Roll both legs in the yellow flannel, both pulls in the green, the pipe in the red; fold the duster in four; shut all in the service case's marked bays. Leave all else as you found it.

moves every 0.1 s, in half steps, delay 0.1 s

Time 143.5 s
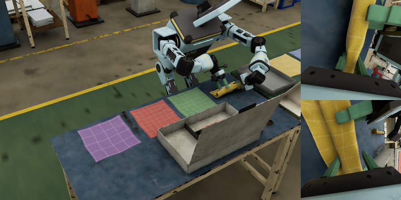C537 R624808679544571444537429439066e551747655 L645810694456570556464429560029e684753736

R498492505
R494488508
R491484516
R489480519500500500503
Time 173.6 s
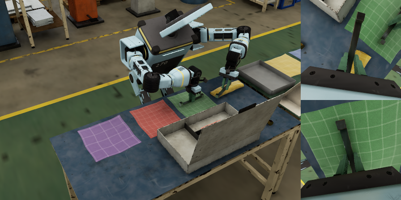C537 R566814657500600500552500414019e500750619 L620795665485597479420500559020e659738746

R500506500
hold
hold
R500500500500500500510
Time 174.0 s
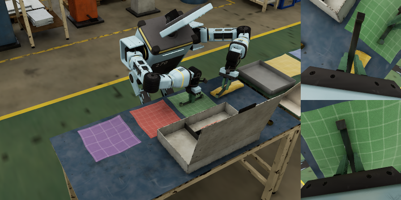C537 R566815657500600500552500414019e500751619 L620795665485597479420500559020e659738746

hold
hold
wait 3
R498492499 L497498501
R498480499e496482498 L495498502
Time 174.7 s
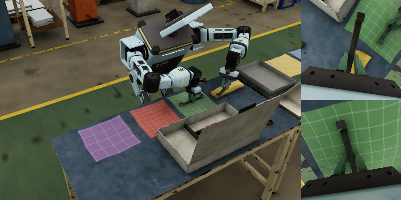C537 R566815657499600500552500414029e500750619 L620795665485597479420500559020e659738746

R496468498e495476498 L492498503
R496464498500500500503e493476497 L489500504
R495466498 L486500502500502500500
R495470496 L484500502
